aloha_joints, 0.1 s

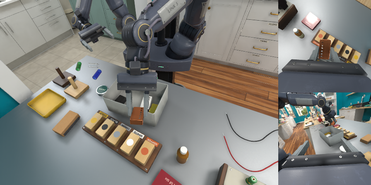R joints 32 1 4 129 72 71 49, 383 -167 177, 48 86 -15, 86 -50 -10, 110. L joints -17 40 2 69 -44 53 50, 668 133 132, 53 11 -84, 27 -96 4, 37. Torso joints 431. Camera 889 276 502, -59 -34 -74, -38 92 -12
[-0.290, 0.702, 0.028, 1.207, -0.762, 0.917, 0.868, 0.34, 0.565, 0.013, 0.064, 2.254, 1.249, 1.236, 0.861, 1.00, 0.431]

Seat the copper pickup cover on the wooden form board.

[-0.159, 0.782, 0.138, 1.021, -0.645, 1.005, 0.555, 0.26, 0.565, 0.013, 0.064, 2.254, 1.249, 1.236, 0.861, 1.00, 0.431]
